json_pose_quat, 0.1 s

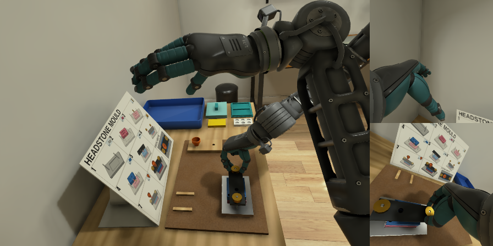R 445 -183 902, 0 0 -100, 92 -40 0, 24, tips 15 26 125, 24 65 125, 6 64 125, -10 43 56. L 558 30 1296, 81 -15 -57, -52 -64 -57, 96, tips 15 12 123, 21 -106 124, 4 -106 125, -13 -107 122. Camera 465 371 1435, 18 -83 -53, -98 -14 -13
{"right": {"position": [0.445, -0.183, 0.902], "rotation": [0.002, 0.836, 0.549, 0.001], "gripper": 0.024, "thumb": [0.015, 0.026, 0.125], "index": [0.024, 0.065, 0.125], "middle": [0.006, 0.064, 0.125], "ring": [-0.010, 0.043, 0.056]}, "left": {"position": [0.558, 0.030, 1.296], "rotation": [0.131, -0.789, 0.406, -0.443], "gripper": 0.096, "thumb": [0.015, 0.012, 0.123], "index": [0.021, -0.106, 0.124], "middle": [0.004, -0.106, 0.125], "ring": [-0.013, -0.107, 0.122]}}

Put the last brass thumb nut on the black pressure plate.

{"right": {"position": [0.445, -0.182, 0.902], "rotation": [0.001, 0.713, 0.701, 0.002], "gripper": 0.031, "thumb": [0.015, 0.022, 0.125], "index": [0.024, 0.068, 0.125], "middle": [0.006, 0.067, 0.125]}, "left": {"position": [0.559, 0.030, 1.296]}}
